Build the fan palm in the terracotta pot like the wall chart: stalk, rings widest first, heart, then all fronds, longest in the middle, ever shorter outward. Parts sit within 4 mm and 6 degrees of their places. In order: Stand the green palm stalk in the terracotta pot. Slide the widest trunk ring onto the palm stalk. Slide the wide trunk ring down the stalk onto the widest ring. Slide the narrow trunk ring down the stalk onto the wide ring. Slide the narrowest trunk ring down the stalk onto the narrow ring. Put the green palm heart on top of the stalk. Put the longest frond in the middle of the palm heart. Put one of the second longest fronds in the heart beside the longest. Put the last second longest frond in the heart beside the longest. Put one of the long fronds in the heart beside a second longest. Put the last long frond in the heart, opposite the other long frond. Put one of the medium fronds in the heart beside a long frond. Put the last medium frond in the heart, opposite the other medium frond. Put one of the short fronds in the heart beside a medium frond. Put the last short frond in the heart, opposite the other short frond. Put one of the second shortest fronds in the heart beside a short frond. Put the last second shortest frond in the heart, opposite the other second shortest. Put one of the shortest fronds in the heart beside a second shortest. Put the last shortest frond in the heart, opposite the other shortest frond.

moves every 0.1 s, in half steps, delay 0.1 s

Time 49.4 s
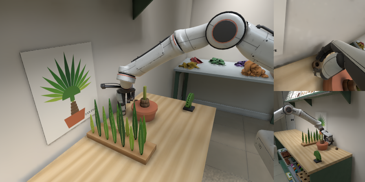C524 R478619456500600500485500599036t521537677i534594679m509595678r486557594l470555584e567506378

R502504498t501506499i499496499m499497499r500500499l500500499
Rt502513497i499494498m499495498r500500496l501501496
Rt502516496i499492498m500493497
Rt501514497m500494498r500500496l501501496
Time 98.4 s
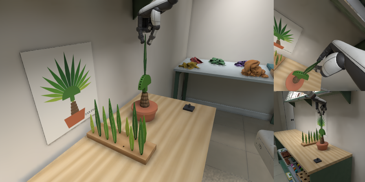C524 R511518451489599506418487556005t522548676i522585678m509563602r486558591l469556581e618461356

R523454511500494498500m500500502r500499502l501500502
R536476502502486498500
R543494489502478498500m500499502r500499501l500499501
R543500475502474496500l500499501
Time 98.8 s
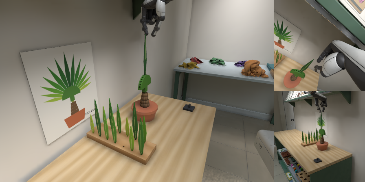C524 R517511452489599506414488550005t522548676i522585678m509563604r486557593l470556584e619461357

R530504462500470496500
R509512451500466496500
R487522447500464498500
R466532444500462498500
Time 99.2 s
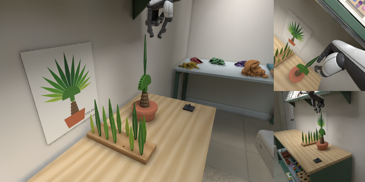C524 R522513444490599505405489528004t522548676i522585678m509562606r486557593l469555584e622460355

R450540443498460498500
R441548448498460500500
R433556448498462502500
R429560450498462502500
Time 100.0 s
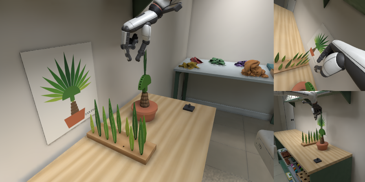C524 R494536422488599499405489470004t522548676i522585678m509562606r486557594l469555584e607466365

R421566455500464504500
R421564455502464506500
R419562455502466508500
R419562455502466508500
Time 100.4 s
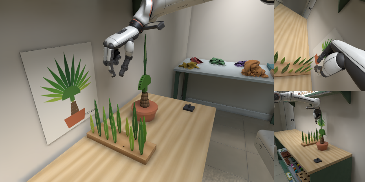C524 R479548413487599497415487448004t522548676i522585678m509562606r486557594l469555584e592476372

R423562455502466508500
R427558454504468508500
R441546462504476508500
R458534473502482508500
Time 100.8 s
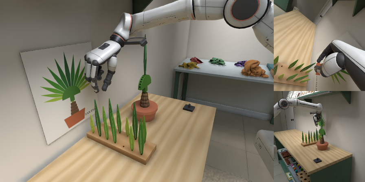C524 R460563402483599496434486426004t522548676i522585678m509562606r486557594l469555584e577491377

R477518483500490506500
R492506493500496504500
hold
R502498500
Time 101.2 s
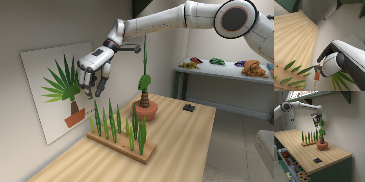C524 R455567399481598496439485422004t522548676i522585678m509562606r486557594l469555584e571498377

hold
R502508500
R504524502500502500500
R504540502
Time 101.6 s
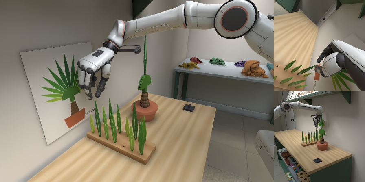C524 R455568399481598496439484422004t522548676i522585678m509562606r486557594l469555584e571498377

R504548500
R504546500502500502500t500504500i500495500
R502532500
R502516498t500504500i501494500
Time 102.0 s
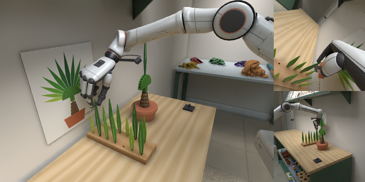C524 R456578399480598496439485423001t522550676i522583679m509562606r486557594l469555584e571499378

R502506498t500504500i501494500
Ri501494500
Rt499504500i500495499
Rt499500500i500497499
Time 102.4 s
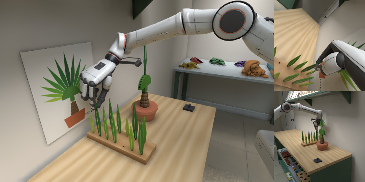C524 R456580399480598496439485422000t522553677i523576679m509562606r486557594l469555584e571499378

Rt500507498i501492497m500500498r500500498l501500499
Rt502513495i503486495m500499495r500500496l501501496
Rt502518494i503483494r500500496
Rt502516494m500500495r500500496l501501496
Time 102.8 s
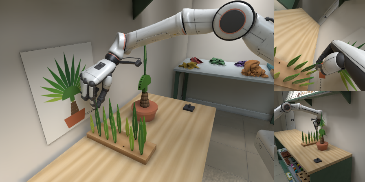C524 R456580399480598496439485422000t522555676i524575678m509561602r486557591l470556582e571499378

Rt502516494i503483493m500500495r500500496l501501497
Rr500500496l501501497
Ri502484494m500500496r500501496l500501497
Rm500500496r500501496l500501497
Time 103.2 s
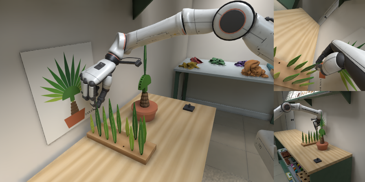C524 R456580399480598496439485422000t522555676i525574678m509561597r486557586l470557578e571499378

hold
Rm500501496r499501496l500501497
R502486500
R502466500
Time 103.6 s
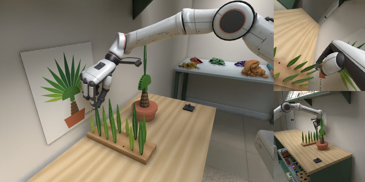C524 R456579399480598496439485422000t521555676i523574678m509562592r486558581l469559574e571499378

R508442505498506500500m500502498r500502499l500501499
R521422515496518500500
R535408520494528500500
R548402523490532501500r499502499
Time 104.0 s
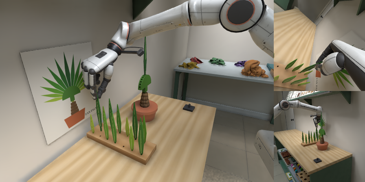C524 R458566402480598496432483429000t521555676i523574678m509564589r486560580l469560573e574494377

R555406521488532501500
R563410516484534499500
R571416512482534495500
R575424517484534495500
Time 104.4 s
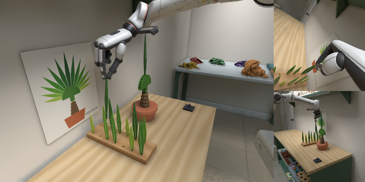C524 R471546406478597491416477451000t521556675i524573678m509564589r485561579l469560573e589478372

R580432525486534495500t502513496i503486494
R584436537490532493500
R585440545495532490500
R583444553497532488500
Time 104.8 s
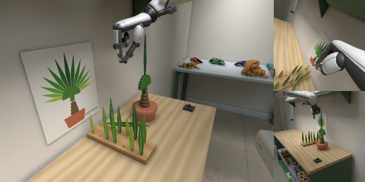C524 R488532412479597487406476477000t521557675i525572678m509564589r485561579l469560573e605467365

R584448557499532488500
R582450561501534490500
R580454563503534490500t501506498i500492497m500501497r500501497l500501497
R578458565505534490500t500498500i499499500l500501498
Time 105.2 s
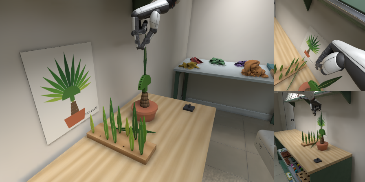C524 R504522424481598490402481499000t521558675i525573678m509564589r485561579l469560573e616462359

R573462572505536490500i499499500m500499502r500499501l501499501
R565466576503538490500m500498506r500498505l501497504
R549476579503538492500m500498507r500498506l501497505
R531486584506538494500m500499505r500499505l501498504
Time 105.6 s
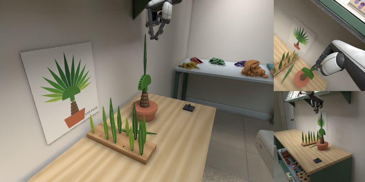C524 R520513442486599497405487529000t521554676i524573678m509563591r486560581l469558574e622460355

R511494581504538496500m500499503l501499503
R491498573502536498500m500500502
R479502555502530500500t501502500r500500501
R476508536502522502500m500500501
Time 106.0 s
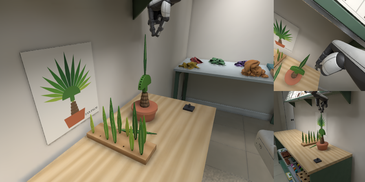C524 R522512459488599500417489554000t521554676i524573678m509562596r486559585l469557577e619461360

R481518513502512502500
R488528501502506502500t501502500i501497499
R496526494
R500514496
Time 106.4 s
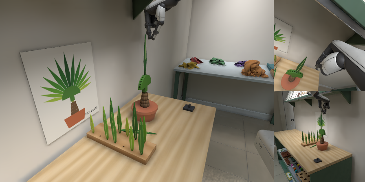C524 R518517462486599501422489561000t521555676i524573678m509562596r486559585l469557577e617462362

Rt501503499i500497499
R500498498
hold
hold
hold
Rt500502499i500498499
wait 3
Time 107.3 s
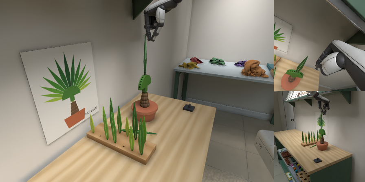C524 R518518462486599502422488561000t521555676i524573678m509562596r486559585l469557577e617462362

R513498481500492498500t501501500i501499500m500500501r500499501l501500501
R524496462500484496500t501497500i500504500m500500503r500500503l501500502
R533494446502476496500t501493501i499510501m500500508r500500503l501498504
R536498432502468494500t500493501i498512501m499500508r500500503l501498504
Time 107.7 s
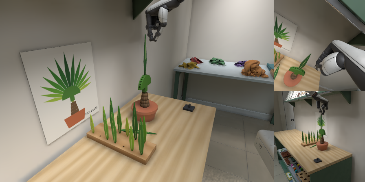C524 R521517456488599501417489555000t521554676i524575678m509562598r486559587l470557579e619461359

R527506424500464494500i499508500r500500503l501498504
R515514425500464494500m500500502r500500503l500500503
R501524428498462494500r500500503
R490530433496462494500i499501500r500499502
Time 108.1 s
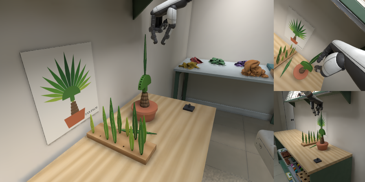C524 R526520441491600501405492531004t521548677i523584678m509562606r486559591l470555584e625459352

R480540435496460494500
R474544437496460496500r500499501
R468548442496460498500
R465548446496462498500
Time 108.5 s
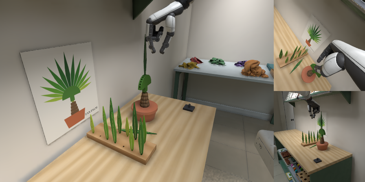C524 R522528427495600498400495502004t521548677i522585678m509562606r486557593l470555584e623459352

R465552448496462498500
R463554448496462500500
R461556450494462502500
R461556452494462502500
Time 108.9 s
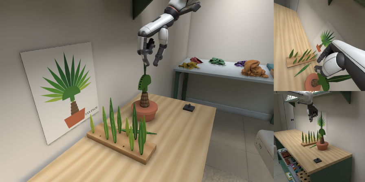C524 R514540415497600495404496473004t521548677i522585678m509562606r486557593l470555584e617461357

R463556452496462502500
R463556452496462504500
R463558452494462504500
R463560454494464504500
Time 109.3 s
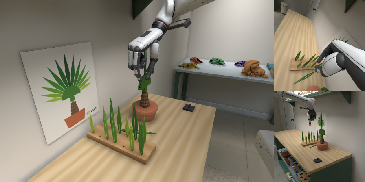C524 R506552405497600492416493446004t521548677i522585678m509562606r486557593l470555584e607466364

R465556454496466506500
R469550460496468506500
R478538469496476506500
R487526479498484504500
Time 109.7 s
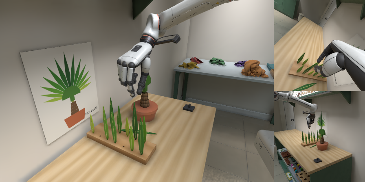C524 R499563396496599489431489429004t521548677i522585678m509562606r486557593l470555584e597472369

R495510488
R500502496498498502500
hold
hold
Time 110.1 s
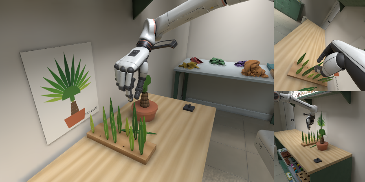C524 R497567393495599487437487424004t521548677i522585678m509562606r486557593l470555584e594474370

R502518500
R502538502
R504552502
R504550500500500500500t500503500i500498500
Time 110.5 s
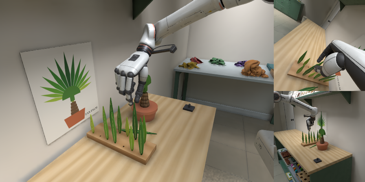C524 R496572393495599487437487424004t521548677i522585678m509562606r486557593l470555584e592476371

R504544498t500505500i500496500
R502530498t500505500i501495500
R504514498t500505500i501495500
Rt500504500i501495500
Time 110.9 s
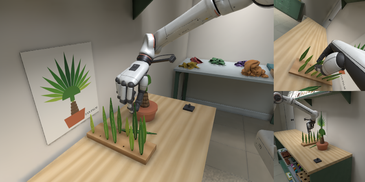C524 R497581393496599487437487424000t521553677i523581678m509562606r486557593l470555584e590478373

Rt500504500i500495500
Rt500505500i500495500
Rt500504498i500496498m500500499
Rt501510496i502490496m500500496r500500497l501501497
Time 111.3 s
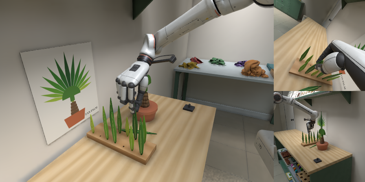C524 R497581393495599487437487424000t521555677i523578679m509562606r486557593l470555584e590478373

Rt502516493i503484493m500499495r500500496l501501496
Rt502517494m500500495r500500496
Ri503484494m500500495r500500496l501501496
Rm500500496r500500496
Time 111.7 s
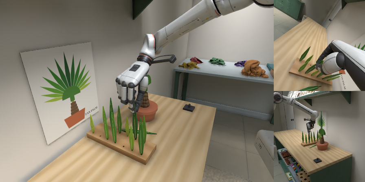C524 R497581393495599487437487424000t522557676i523576678m509562601r486557590l470556581e590478373

Rm500500496r500501496l501501497
Rm500500496r500501496l500501497
hold
Rm500500496r499501496l500501497
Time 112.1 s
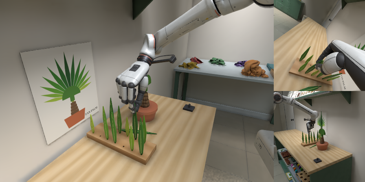C524 R497581393495599487437487424000t522557676i524576678m509562595r486558585l470557577e590478373

R502496500
R500478500m500501497r499501497l500501498
R502458502500502500500
R509438513502512500500m500502498r500502498l500501499
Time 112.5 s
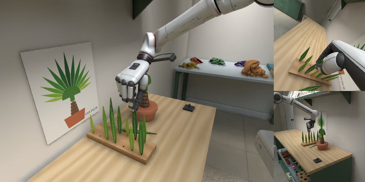C524 R497578393495599487436487424000t521557676i524576678m509563591r486559581l469559573e590477373

R518428527502522498500
R524418537500530498500
R531416542500536500500
R535414546502536500500
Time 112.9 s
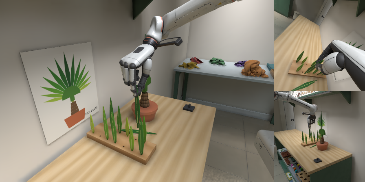C524 R500565399494599488426488434000t520557676i524576678m509564589r486560580l469560572e598471369

R537416546502536500500
R539418546500536500500
R541418546500536500500
R541422548502536500500t505515495
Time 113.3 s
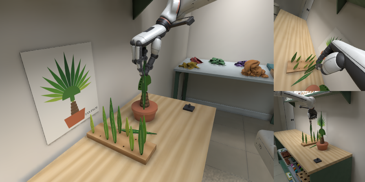C524 R508544411491599490409488461000t520557676i524576678m509564589r486560580l469560572e611464363

R541426546502536500500
R539430550500536502500
R539434552500536502500
R535442554500536500500
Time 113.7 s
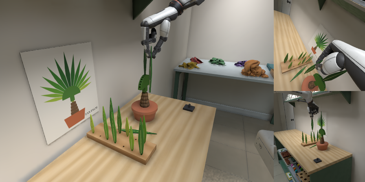C524 R516529422487599493402486488000t521557676i524576678m509564589r486560580l469560572e620461356

R532448556498536500500
R528458562496536500500
R522466567496536500500
R516474571494536500500
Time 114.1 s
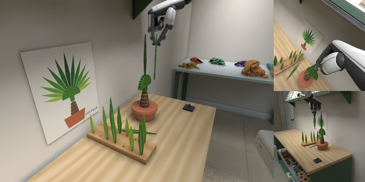C524 R522519433485599494402486512000t521557676i524576678m509564589r486560579l469560572e623460354

R510480569494536500500
R502486570492534500500
R494490570492534500500
R486494565490534503500
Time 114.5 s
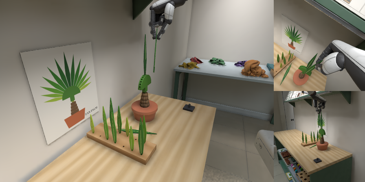C524 R523514451483598491410488542000t521557676i524576678m509564589r486560579l469560572e621461359

R479498553490532505500
R478504535492524504500
R481512519494516502500
R488522503498508502500
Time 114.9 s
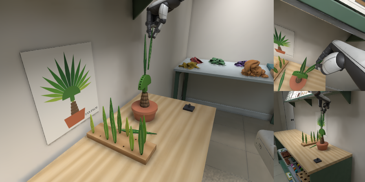C524 R519514461479597486421491561000t521557676i524576678m509564589r486560579l469560572e617464367

R494528494t506516495
R500518492
hold
hold
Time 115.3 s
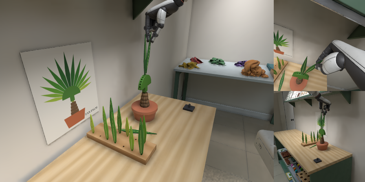C524 R517519461478596486422491563000t521557676i524576678m509564589r486560580l469560572e616464367

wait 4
R502500496
R504504494
R503506492
R502504494
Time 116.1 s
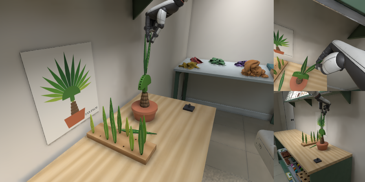C524 R518520461478597487422491562000t521557676i524576678m509564589r486560579l469560572e617464366

R502504496
R502504498
R502504498
R500506498
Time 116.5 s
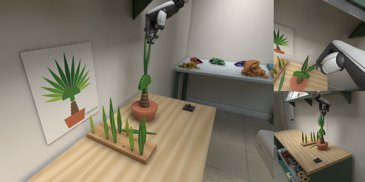C524 R518521460477596487422491562000t521557676i524576678m509564589r486560580l469560572e617464366

R498506496
R498506496500500498500t507515495
R498508496
R498508496500502498500
